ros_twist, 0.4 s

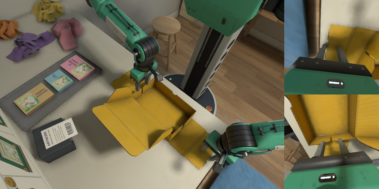R 489 -27 79, 1 0 -100, 100 -1 1, 46. L 496 356 20, 1 -10 -99, -2 -99 10, 40. Base. Camera 842 288 710, -42 -37 -83, -71 70 5

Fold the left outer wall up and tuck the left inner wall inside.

right_twist: {linear: {x: 0.000, y: -0.001, z: 0.000}, angular: {x: 0.00, y: 0.00, z: 0.00}}
right_gripper: {position: 0.046}
left_twist: {linear: {x: -0.001, y: -0.001, z: -0.016}, angular: {x: 0.00, y: 0.00, z: 0.00}}
left_gripper: {position: 0.040}
cmd_vel: {linear: {x: 0.000, y: 0.000}, angular: {z: 0.000}}
